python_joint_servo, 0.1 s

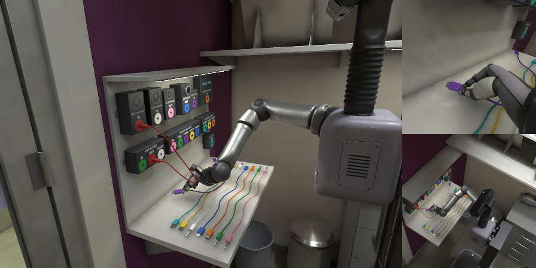R joints 97 24 49 101 28 70 4, 588 -61 40, 62 36 -70, 49 -87 -1, 0, tips 12 29 106, 14 43 106, 6 37 57, -8 35 50. Torso joints 803. Base. Camera 143 675 534, 42 -86 -30, -90 -43 -4
arm.servo_j([1.694, 0.425, 0.852, 1.761, 0.490, 1.221, 0.065])
arm.gripper.move(0.000)
arm.move_thumb(0.012, 0.029, 0.106)
arm.move_index(0.014, 0.043, 0.106)
arm.move_middle(0.006, 0.037, 0.057)
arm.move_ring(-0.008, 0.035, 0.050)
torso.move(0.803)
base.move(0.000, 0.000, 0.000)

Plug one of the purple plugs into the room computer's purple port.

arm.servo_j([1.806, 0.501, 0.922, 1.863, 0.645, 1.297, 0.066])
arm.move_thumb(0.013, 0.040, 0.102)
arm.move_index(0.015, 0.036, 0.103)
arm.move_middle(0.005, 0.037, 0.056)
